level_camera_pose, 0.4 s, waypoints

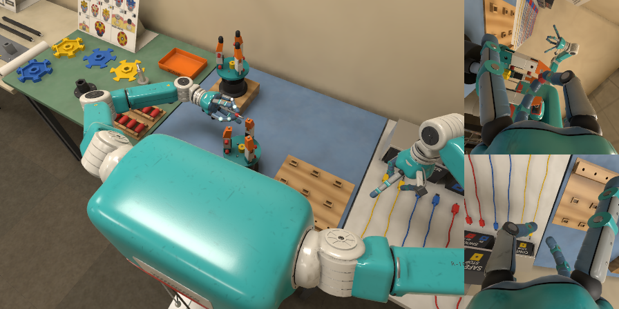R 434 707 394, -1 100 1, -48 -1 88, 24, tips 0 -18 123, 96 0 108, 0 19 124, -96 0 108. L -7 737 676, 84 4 -54, 50 -41 76, 8, tips 0 11 123, 81 0 120, 0 -10 123, -79 0 121. Base. Camera 932, -2 82 57, 100 2 0
R609677349499600501452499588024t500500500i500500500m500500500r500500500 L498684419584504446550459576008t500500500i500500500m500500500r500500500 B500500500

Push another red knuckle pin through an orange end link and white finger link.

L499689416585500447548460578000t500491495m500513493r499500500
